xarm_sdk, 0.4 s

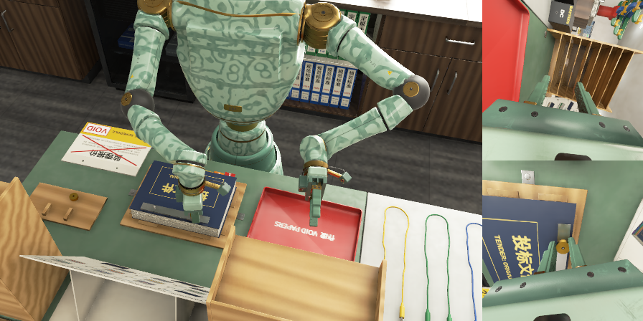R 550 -19 78, 1 0 -100, 97 25 1, 23. L 541 301 143, 97 10 -20, 20 1 98, 50. Base. Camera 1254 254 1147, -65 -13 -75, -20 98 0
right.set_servo_cartesian([549.6, -18.8, 77.6, 179.6, 0.2, 104.3])
right.set_gripper_position(181)
left.set_servo_cartesian([540.9, 301.1, 143.0, 101.5, -0.6, 95.8])
left.set_gripper_position(385)
base.move(0.0, 0.0, 0.0)

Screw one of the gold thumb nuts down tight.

right.set_servo_cartesian([549.2, -20.7, 77.1, 179.7, 0.2, 103.3])
right.set_gripper_position(297)
left.set_servo_cartesian([540.5, 300.6, 143.5, 101.5, -0.6, 95.8])
base.move(-0.1, -0.1, 0.0)
